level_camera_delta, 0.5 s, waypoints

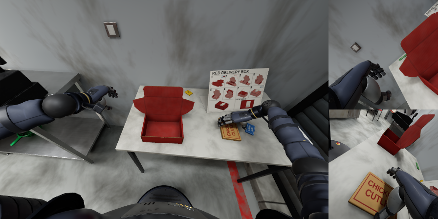R 430 603 375, 0 100 -1, -99 0 16, 96, tips 15 -30 112, 21 125 111, 4 127 111, -13 124 110, -28 117 92. L -253 376 381, 8 93 36, -20 37 -91, 47, tips 15 -16 124, 21 -78 126, 4 -78 125, -12 -78 122, -28 -80 109. Base. Camera 646, 0 75 66, 100 0 0

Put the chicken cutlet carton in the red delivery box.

R500530499500500500500t500513508i500482513m500482512r500483511l500486511 L500500500500500500501t500500500i500500500m500500500r500500500l500500500 B500500500
